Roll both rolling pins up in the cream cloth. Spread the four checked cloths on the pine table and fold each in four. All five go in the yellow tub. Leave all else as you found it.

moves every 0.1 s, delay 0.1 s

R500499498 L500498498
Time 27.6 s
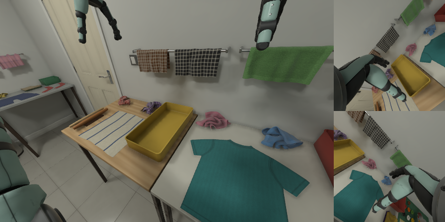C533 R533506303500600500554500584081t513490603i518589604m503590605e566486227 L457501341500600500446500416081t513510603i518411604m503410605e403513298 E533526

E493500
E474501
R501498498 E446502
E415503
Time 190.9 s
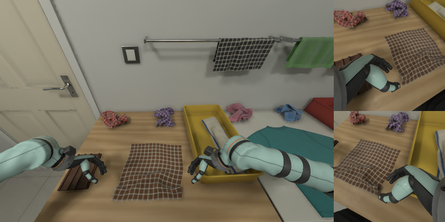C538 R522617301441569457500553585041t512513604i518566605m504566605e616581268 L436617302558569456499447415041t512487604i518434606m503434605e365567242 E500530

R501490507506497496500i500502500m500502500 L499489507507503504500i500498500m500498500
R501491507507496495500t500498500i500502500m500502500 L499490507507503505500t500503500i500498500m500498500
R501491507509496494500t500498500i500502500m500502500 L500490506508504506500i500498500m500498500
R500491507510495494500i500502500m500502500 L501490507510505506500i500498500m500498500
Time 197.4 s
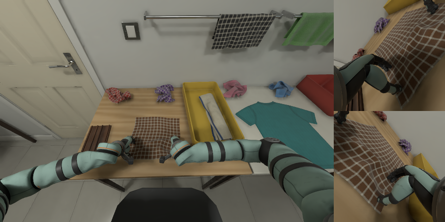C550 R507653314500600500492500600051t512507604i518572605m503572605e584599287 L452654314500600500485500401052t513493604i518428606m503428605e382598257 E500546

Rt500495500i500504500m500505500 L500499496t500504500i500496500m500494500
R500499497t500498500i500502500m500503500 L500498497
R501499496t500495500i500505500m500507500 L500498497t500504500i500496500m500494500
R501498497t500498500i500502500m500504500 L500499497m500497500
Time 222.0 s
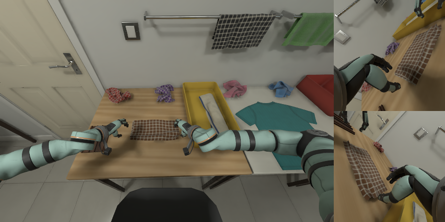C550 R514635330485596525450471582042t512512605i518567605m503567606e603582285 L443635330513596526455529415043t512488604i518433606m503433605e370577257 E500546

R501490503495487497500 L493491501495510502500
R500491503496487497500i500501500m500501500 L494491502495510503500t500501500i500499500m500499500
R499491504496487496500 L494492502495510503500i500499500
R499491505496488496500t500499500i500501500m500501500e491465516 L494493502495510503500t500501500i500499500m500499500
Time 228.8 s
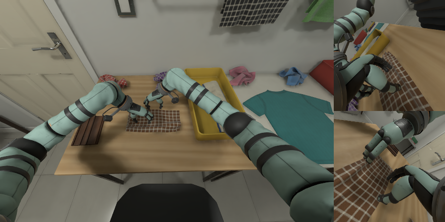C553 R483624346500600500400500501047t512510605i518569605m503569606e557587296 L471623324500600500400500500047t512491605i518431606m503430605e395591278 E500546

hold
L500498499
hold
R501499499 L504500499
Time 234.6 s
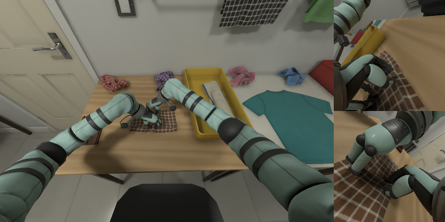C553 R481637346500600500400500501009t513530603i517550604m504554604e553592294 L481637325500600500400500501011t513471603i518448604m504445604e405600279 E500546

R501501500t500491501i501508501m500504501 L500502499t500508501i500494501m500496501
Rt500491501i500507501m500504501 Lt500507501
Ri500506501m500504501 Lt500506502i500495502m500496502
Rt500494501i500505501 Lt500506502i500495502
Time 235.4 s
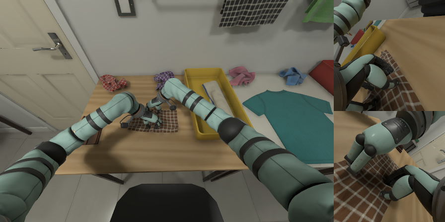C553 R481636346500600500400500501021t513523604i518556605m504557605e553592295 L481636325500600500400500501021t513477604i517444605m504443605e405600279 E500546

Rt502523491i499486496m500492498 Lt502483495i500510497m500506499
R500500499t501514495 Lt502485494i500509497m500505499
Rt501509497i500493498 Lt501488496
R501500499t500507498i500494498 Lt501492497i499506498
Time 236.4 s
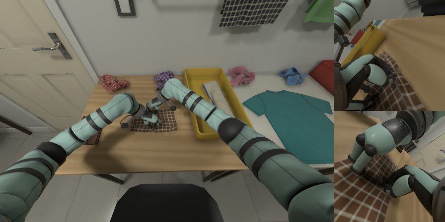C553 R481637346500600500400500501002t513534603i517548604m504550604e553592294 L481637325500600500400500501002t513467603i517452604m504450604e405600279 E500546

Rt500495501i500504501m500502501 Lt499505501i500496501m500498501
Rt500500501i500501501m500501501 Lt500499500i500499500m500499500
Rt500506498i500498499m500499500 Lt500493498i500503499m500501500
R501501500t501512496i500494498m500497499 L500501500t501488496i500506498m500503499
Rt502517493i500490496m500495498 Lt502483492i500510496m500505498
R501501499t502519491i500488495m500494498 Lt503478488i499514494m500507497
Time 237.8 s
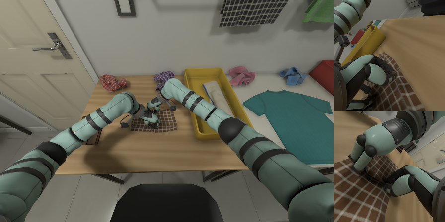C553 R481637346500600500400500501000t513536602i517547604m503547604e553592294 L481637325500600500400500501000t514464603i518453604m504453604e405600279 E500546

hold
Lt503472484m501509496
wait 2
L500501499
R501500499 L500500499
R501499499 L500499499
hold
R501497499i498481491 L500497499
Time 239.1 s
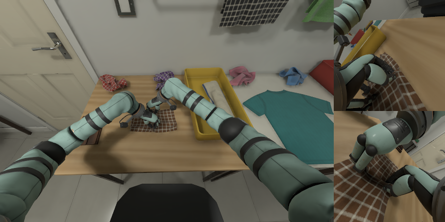C553 R481635345500600499400500501000t513536603i517547604m503546603e553591294 L481635324500600500400500501000t514464603i518453604m503453604e404599279 E500546

R501488499t504528484 L500488499
R501486499 L500486499
R501485499 L501484499
R500483499i499480490m501491496 L501483498
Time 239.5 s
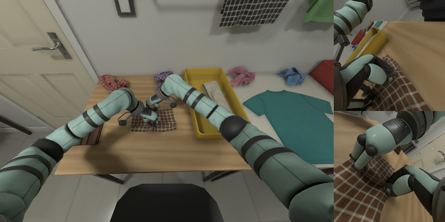C553 R481631345500600500400500501000t513537603i517547604m503546603e555590295 L481631324500600500400500500000t515464603i519453604m505453604e403597280 E500546

R500482499 L500483498
R501484499i499480490 L500485499
R501488499 L501488499
R501493499 L501492499
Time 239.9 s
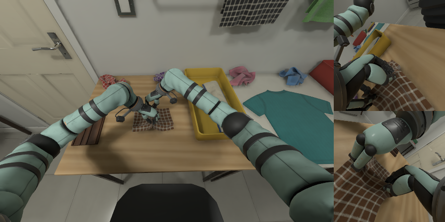C553 R481624345500600500400500501000t514537603i519546605m504547604e556587297 L481624324500600500400500501000t515464603i519453604m505454604e402593282 E500546

hold
Rt504528483
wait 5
L501499498
hold
hold
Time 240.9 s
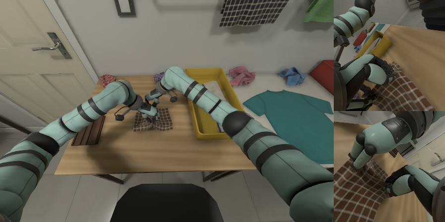C553 R481622345500600499400500501000t514537603i518546605m504547604e556587297 L481622324500600500400500501000t515464603i519453604m505453604e402592283 E500546

hold
R500493499 L501493499
R500487499 L500487499
R499482499 L498482499
R497479499 L496479499
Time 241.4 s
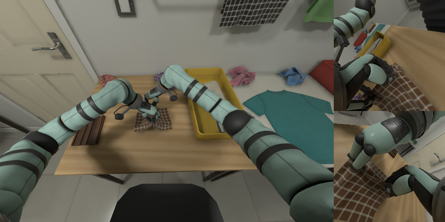C553 R481620345500600500400500501000t514537603i518546605m504547604e556585298 L481620324500600500400500501000t515464603i519453604m505454604e401591284 E500546

R494479500 L495479498
R493481500 L494481498
R492483499 L493483499
R491484499 L491485499e495494499
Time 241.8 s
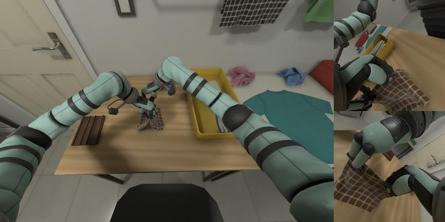C553 R478612346500600500400500500000t514537603i518546605m504547604e554581300 L478612324500600500400500501000t515464603i519453604m505453604e398585285 E500546

R489485499 L488486498e493495497
R486487499 L485487498
R483489499 L483488499
R482490499 L482490499
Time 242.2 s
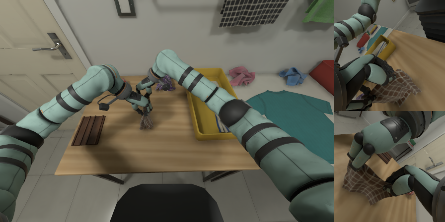C553 R473606346500600499400500500000t514537603i518546605m504547604e550577301 L473606324500600500400500501000t515464603i519453604m505453604e394582284 E500546

R484492499 L484493499
R489494499 L488495498
R495496499 L495496498
hold
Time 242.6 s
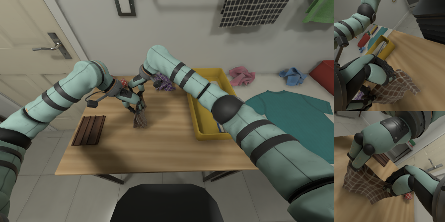C553 R466603346500600499400500501000t514537603i518546605m504547604e544573302 L466603324500600500400500500000t515464603i519453604m505453604e390579282 E500546

hold
hold
hold
hold
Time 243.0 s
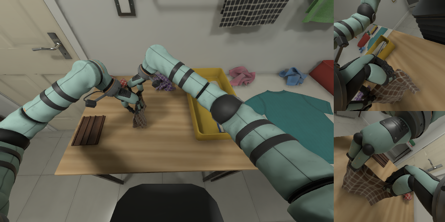C553 R465603346500600499400500501000t514537603i518546605m504547604e543573302 L465603324500600500400500501000t515464603i519453604m505453604e389579282 E500546

hold
hold
hold
hold
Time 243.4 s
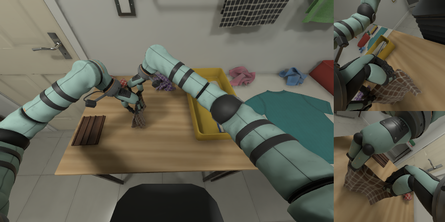C553 R465603346500600499400500501000t514537603i518546605m504547604e543573302 L465603324500600500400500501000t515464603i519453604m505453604e390579282 E500546

hold
hold
hold
hold
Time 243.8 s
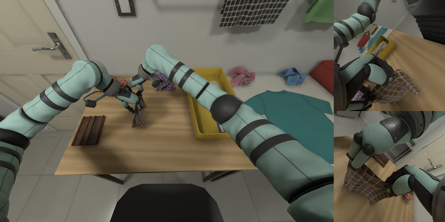C553 R465603346500600499400500501000t514537603i518546605m504547604e543573302 L465603324500600500400500501000t515464603i519453604m505453604e389579282 E500546

R504502499500500501500 L503501499500500501500
R507505498500500502500 L506505499500500502500
R509508498500500503500 L509508500500500503500
R511510499500500505500 L511509500500500504500
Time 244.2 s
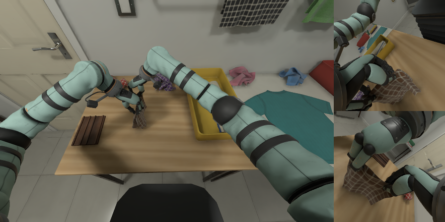C553 R466604346499600499400499501000t514537603i518546605m504547604e545574302 L466604324499600500400499501000t515464603i519453604m505454604e391579282 E500546

R513509499500500505500 L512509499501500505500
R513509498500500505500 L513509499501500505500
R513509498500500505500 L514508499500500505500
R514508499500500505500 L514508499500500506500
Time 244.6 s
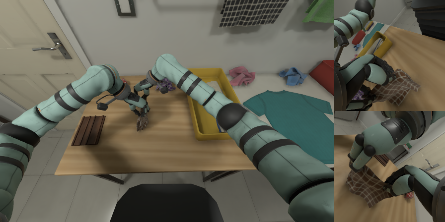C553 R471609345491600499400491501000t514537603i518546605m504547604e550581300 L471609324492600500400492501000t515464603i519453604m505454604e395580285 E500546

R514508499500500506500 L514508499500500506500
R514508499500500506500 L514508498500500505500
R514508499500500505500 L513508499501500505500
R513509499500500505500 L513508499501500505500
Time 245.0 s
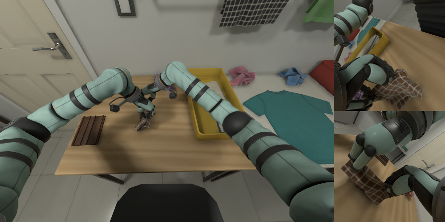C553 R476613345483599500401483501000t514537603i518546605m504546604e556587297 L476613324483599500401483501000t515464603i519453604m505454604e400580290 E500546

R513509499500500505500 L513508499500500505500
R513508499500500505500 L513508499500500505500
R513508499500500504500 L513508498500500504500
R513509498500500504500 L513508499500500504500e516506505
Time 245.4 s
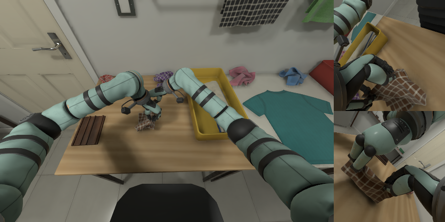C553 R481617346476597500403476501000t514537603i518546605m504546604e561593293 L481617324476597500403476501000t515464603i519453604m505454604e407581293 E500546

R512509498500500505500 L512509499501500505500
R512509499500500505500 L512508498501500505500
R513508499500500504500 L513508499500500504500
R513508499500500504500 L513508499500500504500
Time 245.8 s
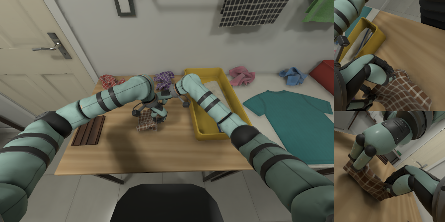C553 R487622345468595500405468501000t514537603i518546605m504546604e565597289 L487622324468595500405468501000t515464603i519453604m505454604e414582296 E500546

R512509499500500505500 L512509499500500505500
R512509499500500505500 L512508499500500505500
R513509499501500505500 L513508499501500505500
R513508499500500505500 L513509499501500505500
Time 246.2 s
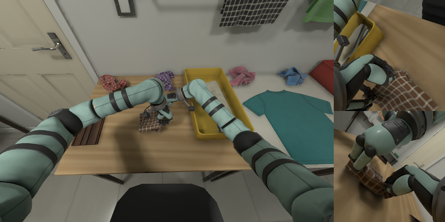C553 R492627345462592500408462501000t514537603i518546605m504546604e567601286 L492626324462592500408462501000t515464603i519453604m505454604e421582298 E500546

R512508499500500504500 L512508499500500504500
R512508499500500504500 L512508498500500503500
R512508499500500503500 L513508498500500503500
R512507499500500502500 L512507499
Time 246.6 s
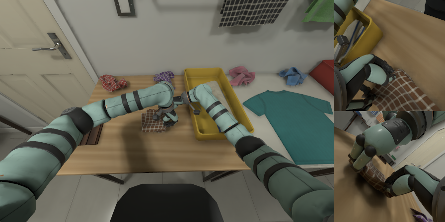C553 R498631345455589500411455501000t514537603i518546605m504546604e569604282 L497631324455590500410455501000t515464603i519453604m505454604e429583299 E500546

R510505499 L510504499501500501500
R507503499500500501500 L507502499
R503501498 L503501499
hold
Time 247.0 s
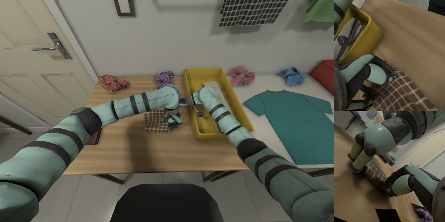C553 R502634345453588500412453501000t514537603i518546605m504546604e571605281 L502634324453588500412453501000t515464603i519453604m505454604e434584299 E500546

R500500499
hold
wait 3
L499498500
hold
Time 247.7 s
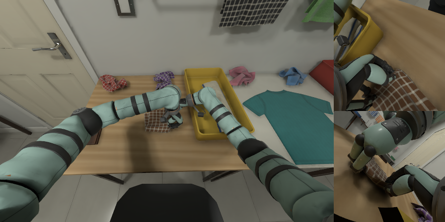C553 R502634345454589500411454501000t514537603i518546605m504546604e571605281 L502634324453589500411453501000t515464603i519453604m505454604e435584299 E500546

hold
hold
R499497499500500496500t503525486i498482491m500492496 L499498499500500497500t502474486i498518491m499508496
R498496499500500491500t501513494i499490496m499497499 L499497499500500493500t500487494i498510496m499503499
R497496499500500490500t499493500i499505500m499507501 L499495499500500491500t499507500i499495500m499493501
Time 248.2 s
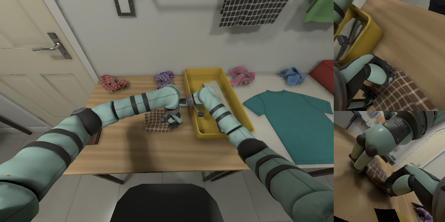C553 R502634345456590500410456501000t514537603i518546605m504546604e571605281 L502634324455589500411455500000t514464603i518453604m505454604e433584299 E500546

R496495499500500490500t499484501i499511500m499512501 L498496499500500491500t499515501i500489501m499489501
R498496499500500493500t499482501i499513500m500513501 L498497499t499517502i501487501m500488501
Rt500487502i500509501m500508501 Lt499512502i501491501m500493501
Rt500495501i500503501m500502501 Lt500505500i500497500
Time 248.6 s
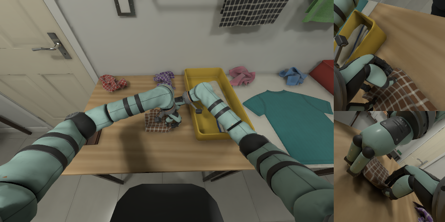C553 R502633345469595500405469501018t513525604i518555605m503556605e572602284 L502633324466594500406466501018t513475604i517444605m503444605e429587297 E500546

Rm500499500
Rt500501500 Lt500499500i500501500
hold
R499499498
R498499498 Lm500501500
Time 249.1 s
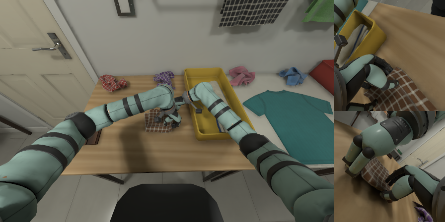C553 R502633345469595500405469501025t513520605i518558606m503558605e572601284 L502633324465594500406465501025t513480604i518442605m504441606e429587297 E500546

hold
hold
hold
R500495499500500498500 L502496499500500498500
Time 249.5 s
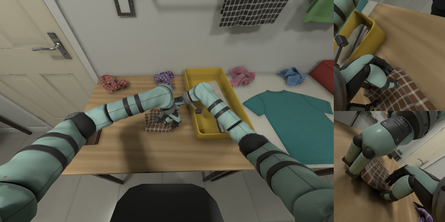C553 R501633345469595500405469501025t513520605i518558606m503558605e572602284 L502633324465594500406465501024t513479605i518442605m504442606e429587297 E500546

R501491499500500496500m500501500 L504493499500500495500t500501500m500499500
R502488499500500494500 L503489499500500493500
R503485499501500492500t500499500i500502500m500502500 L502485498500500492500i500499500m500498500
R504483499501500491500 L499481497500500491500t500501500
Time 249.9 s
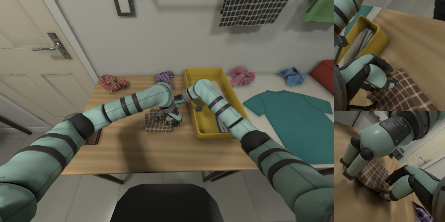C553 R502629345476597500403476501025t513520605i518558606m503559605e573599286 L503630324473596500404473501025t513480605i518442605m504442606e427587297 E500546

R503483498500499491500t500498500i500502500m500502500 L495479497500500490500t500502500i500497500m500498500e485504494
R503482497500499490500t500495500i500504500m500504500 L488474496500500488500t500503500m500498500e478504492
R504480496500500489500t500498500i500502500m500502500 L480470495500500487500e470501490
R504482494500500491500t500493500i500507500m500506500 L474471495500500489500t500503500i500497500m500497500e468499489
